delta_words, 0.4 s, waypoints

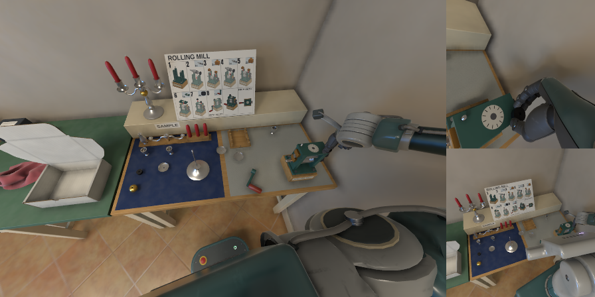R 399 466 328, 1 100 1, 74 -1 67, 17, tips 16 31 124, 23 62 125, 7 65 125, -10 42 56, -22 42 51. Camera 665, 0 82 58, 100 0 0

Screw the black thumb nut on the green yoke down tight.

R right 1 down 1 near 1 cw 7 close 15t502529488i498488496m499484493r500501500l500500500
